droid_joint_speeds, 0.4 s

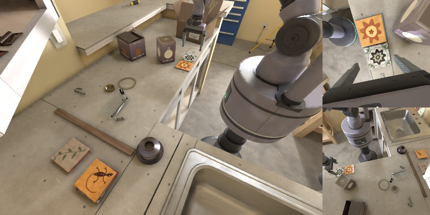R joints 32 46 92 -13 48 46, 467 -270 1014, 1 -1 -100, 100 0 1, 110. Torso joints 272. Camera 218 650 1472, 30 -58 -76, -88 -47 0

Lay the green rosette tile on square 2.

[-0.01, -0.29, 0.15, -0.05, 0.16, -0.03, 0.00, 0.000]
